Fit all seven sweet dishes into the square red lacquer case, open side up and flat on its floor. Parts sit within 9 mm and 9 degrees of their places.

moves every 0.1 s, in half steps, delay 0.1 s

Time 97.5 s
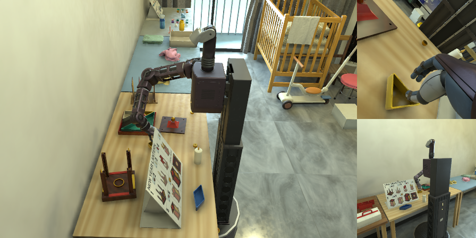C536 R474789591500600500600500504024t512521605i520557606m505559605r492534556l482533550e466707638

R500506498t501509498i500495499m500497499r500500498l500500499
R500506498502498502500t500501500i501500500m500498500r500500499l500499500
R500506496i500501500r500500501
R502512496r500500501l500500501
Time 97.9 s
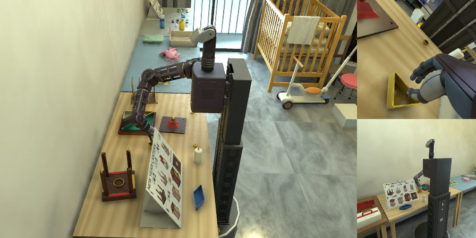C536 R474790591500600500600500505015t513527604i520553605m505555605r492534555l482533550e466708637

R502518498
R502520500
R502518498
R502516498
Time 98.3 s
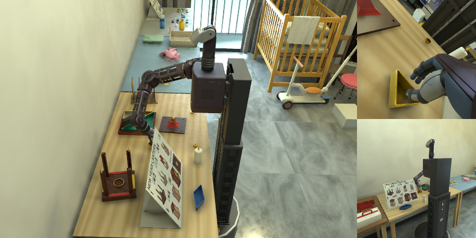C536 R474793591500600501600500505019t512524605i520555605m505555605r492534556l482533550e467710636

R500514498
hold
hold
hold
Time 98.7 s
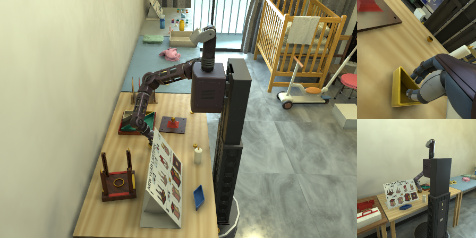C536 R474796591500600501600500505019t512524605i520555605m505555605r492534556l482533550e468712635

Rt501507500i498497500m498496501
Rt502512498i498492498m498493497
Rt502512498m499492497
Rt502513497i500492498m500493497
Rt501510497i500493497m500493496
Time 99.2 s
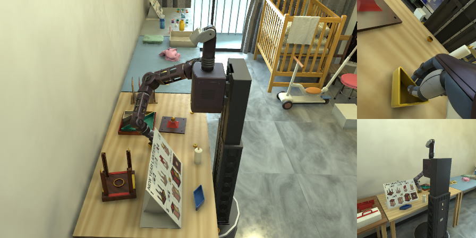C536 R474796591500600501600500505003t514533603i518549604m503549603r492534556l482533550e468712635

Rt502513495i500493497m500493496
Rt502516493i499493497m500493496
Rt501517492m501493496
Rt501518491
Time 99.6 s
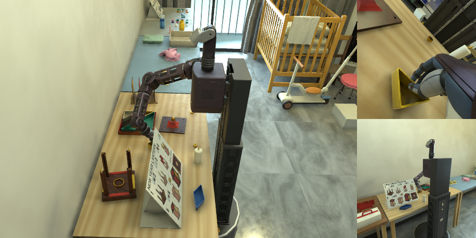C536 R474796591500600501600500505000t515536603i519547603m503546602r492534556l482533550e468712635

hold
Rt500518490
hold
hold
